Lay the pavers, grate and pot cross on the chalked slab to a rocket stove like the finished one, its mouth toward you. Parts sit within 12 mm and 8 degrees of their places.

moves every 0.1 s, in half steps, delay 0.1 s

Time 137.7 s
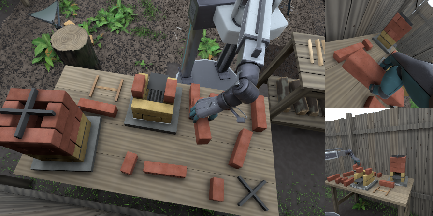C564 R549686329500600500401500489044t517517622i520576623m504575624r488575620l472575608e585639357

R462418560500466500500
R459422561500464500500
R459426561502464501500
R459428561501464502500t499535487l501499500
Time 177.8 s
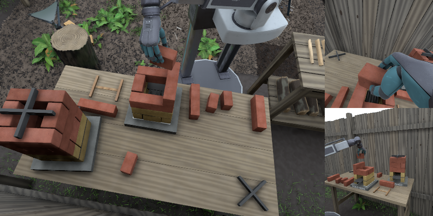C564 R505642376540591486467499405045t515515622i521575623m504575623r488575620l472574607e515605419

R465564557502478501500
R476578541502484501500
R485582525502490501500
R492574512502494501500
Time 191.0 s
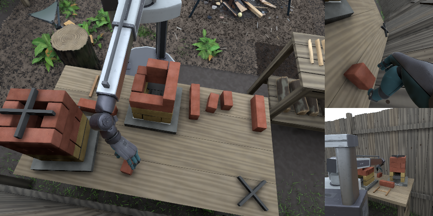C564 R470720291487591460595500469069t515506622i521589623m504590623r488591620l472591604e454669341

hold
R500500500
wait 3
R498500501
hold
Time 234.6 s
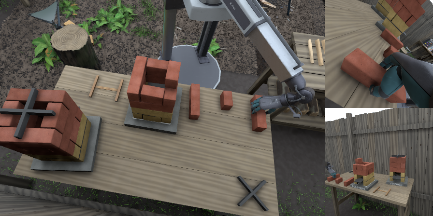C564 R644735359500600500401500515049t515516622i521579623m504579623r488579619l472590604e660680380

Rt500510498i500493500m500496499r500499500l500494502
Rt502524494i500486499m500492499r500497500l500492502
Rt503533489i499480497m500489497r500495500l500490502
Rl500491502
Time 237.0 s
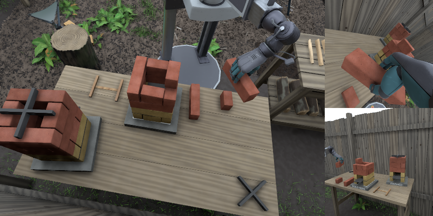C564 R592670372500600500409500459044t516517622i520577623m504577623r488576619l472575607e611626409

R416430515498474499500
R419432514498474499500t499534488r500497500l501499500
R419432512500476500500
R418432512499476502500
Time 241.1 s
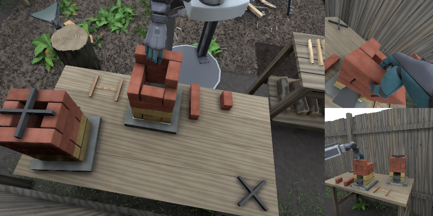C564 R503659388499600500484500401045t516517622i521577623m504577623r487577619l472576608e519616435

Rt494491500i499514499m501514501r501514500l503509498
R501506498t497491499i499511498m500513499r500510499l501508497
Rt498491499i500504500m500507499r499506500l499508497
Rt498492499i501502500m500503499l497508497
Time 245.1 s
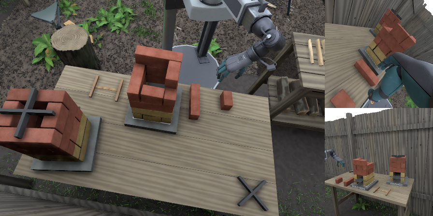C564 R587685378499600500401499485069t515506622i521589623m504590623r487590619l473591604e606635411

R555586497501526498500
R547592497501522498500
R537594496501516498500
R524588496501512498500
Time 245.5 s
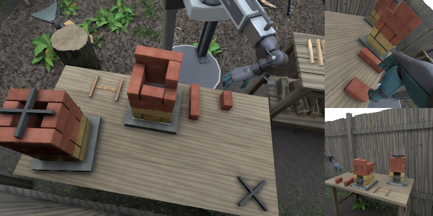C564 R599705378499600500400499503069t515506622i521589623m504590623r487590619l473591604e617651405

R514576496501506498500
R507558498
R501540498
R498520499500502500500
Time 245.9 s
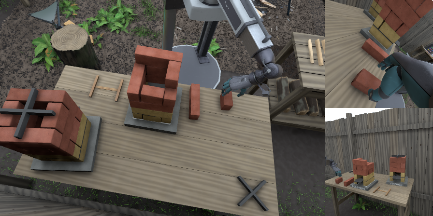C564 R602720378499600500400499508069t515506622i521589623m504590623r487590619l473591604e621665402

R498506499
hold
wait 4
R498498499
hold
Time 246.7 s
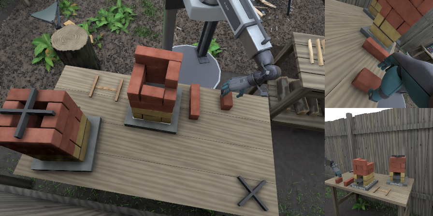C564 R602722378499600500400499509069t515506622i521589623m504590623r487590619l473591604e621667402

hold
hold
R500524500501498498500t500504500i500497500m500497500r500495500l500497501
R499546502t500505500i500495500m500495500r500494500l500496501
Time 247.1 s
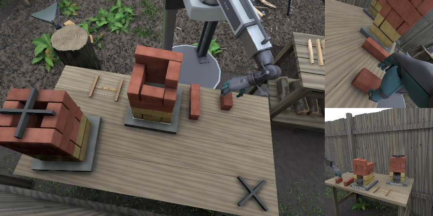C564 R602722378499600500400499508069t515506622i521589623m504590623r487590619l473590604e621667402

R499548502500498500500i500495500r500494500l500496501
R499542502t500503500i500494500m500495500r500494500
R500534500i500494500m500495500r500494500l500501500
R501524498t500502500i500494500m500495500r500495500
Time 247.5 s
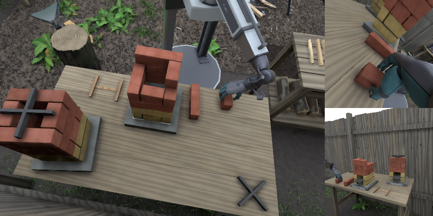C564 R602732379500600500400500507057t515511622i521582623m504584623r487582619l473586605e621675403

R498516499t500503500i500494500m500495500r500495500l500505498
R498510499t500504500i500495500m500495500r500495500
Rt500504500i500501500m500495500r500495500
Rt500504500m500494500r500501500l499505498
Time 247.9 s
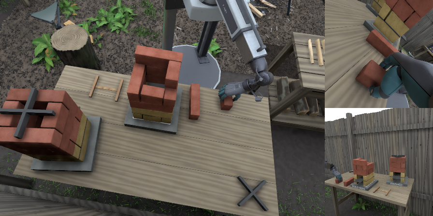C564 R602735379500600500400500507049t515514622i521577623m504578623r487577619l473591603e621678403

Ri500497500m500498499r501500500l499506498
Rt501513498i500491500m500496499r501498500
Rt502522495i500486499m500493498r500496500l500503499
Rt502525493i500486498m500492498r500495499l501500500
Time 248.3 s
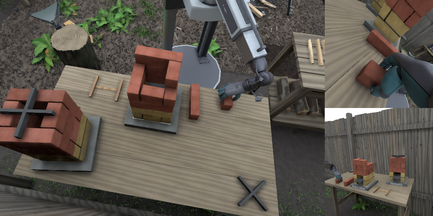C564 R602735379500600500400500507046t515516622i521577623m504577623r488577619l472597601e621678403

Rt502526493i499484498m500490498
hold
Rl500499501
Rr500496500
hold
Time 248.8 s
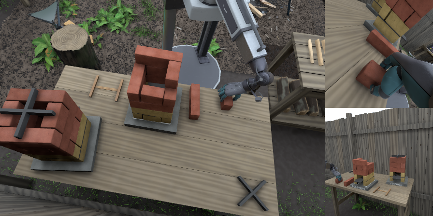C564 R602735379500600500400500507045t515517622i520576623m504576623r487576619l472596601e621678403

R499488498
R499472498
R498450499
R496430501
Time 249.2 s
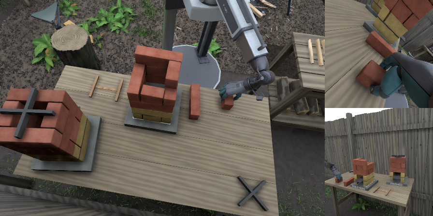C564 R602732378500600500400500507045t516516622i520576623m504576623r487576619l472596602e621676403

R492412500
R488400497
R483396495
R478396496
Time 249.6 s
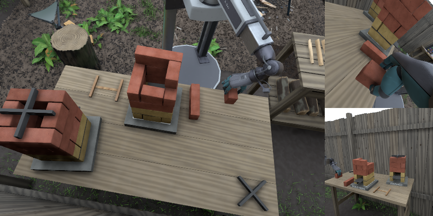C564 R600712378500600500400500507045t516516622i520576623m504576623r487576619l472596602e620661403

R472400496
R466402496t500526493r500496499l500499501
R460402495500502500500
R454406495
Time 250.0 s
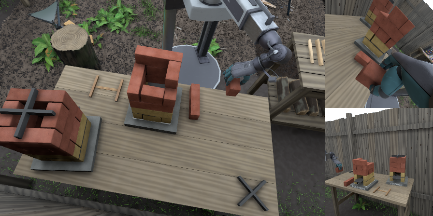C564 R594690378500600500400500507045t516516622i520576623m504576623r487575619l472595602e615643403

R448412493
R441416494502502501500
R438420492
R431424493
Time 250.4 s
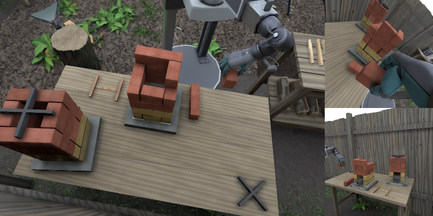C564 R582671376500600501400500509045t515516622i520576623m504576623r487575619l472595602e605626402

R423428492500502500500
R419432491
R417440491
R413444490499502502500t499526493i501485498m501492498l500499501
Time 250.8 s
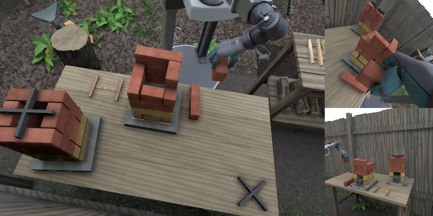C564 R565656375501600501400501509045t515516622i520576623m504575623r487575619l472595602e592613400

R412448489
R411452491499502502500
R409456490
R405458489500502500500
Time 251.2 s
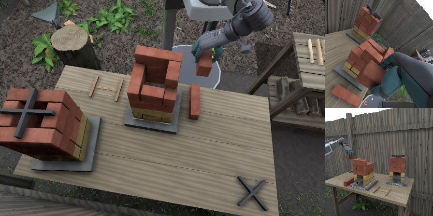C564 R545645373501600501401500511045t514516622i522575623m504576623r487576619l472594603e576604397

R403462489500504500500
R403466489
R405468489499502502500
R403470491499502502500
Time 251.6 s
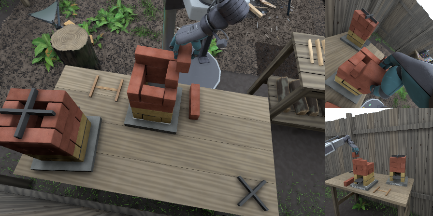C564 R523637371501600501401501513045t514516622i522575623m504576623r487576619l472593603e558597394

R401478490499502502500
R401486490499502502500
R399496490499502502500
R403510489
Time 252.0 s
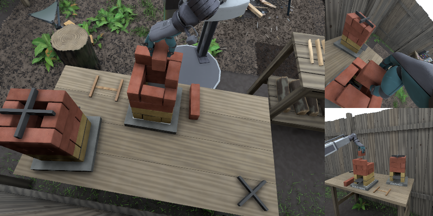C564 R501634369501600501401501514045t514516622i522575623m504576623r487576619l472593603e539593391

R413532490499502502500t501527493r500497500l500499501
R426552491
R448566493500502500500
R474566497
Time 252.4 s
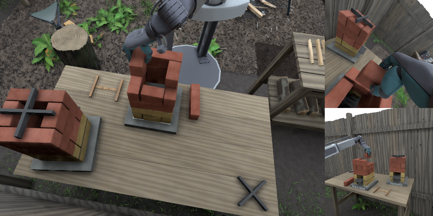C564 R482643367501600501401501516045t514516622i522575623m504576623r487576619l472593603e521599388

R490554499
R498536499
R501516498
hold
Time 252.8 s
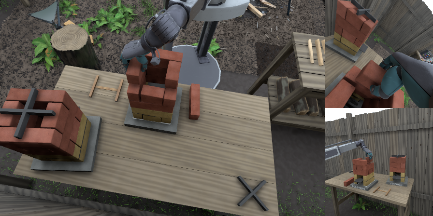C564 R479654367501600501401501516045t514516622i522575623m504576623r487576619l472592603e518609388

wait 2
Rt502527493i499486498r501496499l500499500
R502496501
R504496501
R504494499t502527492l500504499
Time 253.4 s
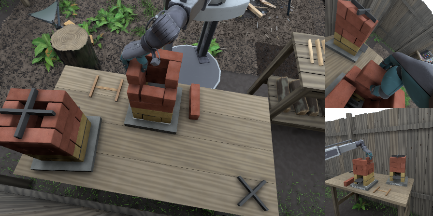C564 R479654367501600501401501516045t515516622i521575623m504576623r488576619l472591603e518610388

hold
hold
hold
R501506511498500499500
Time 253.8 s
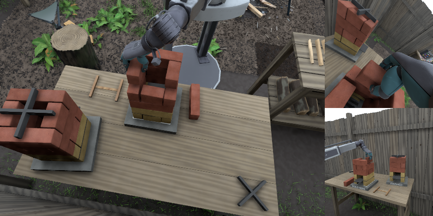C564 R480654367501600501401501516045t515516622i521576623m504576623r488576619l472595602e518610388

R503516520
R504516522497502497500
R505514518
R502510513
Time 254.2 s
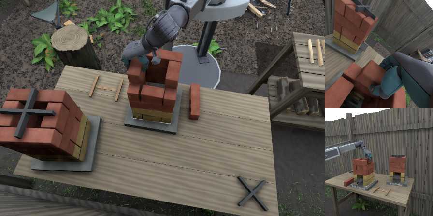C564 R480657370502600499401502516045t515516622i521576623m504576623r488576619l472595602e518612392

R502504507
R501500502
hold
hold
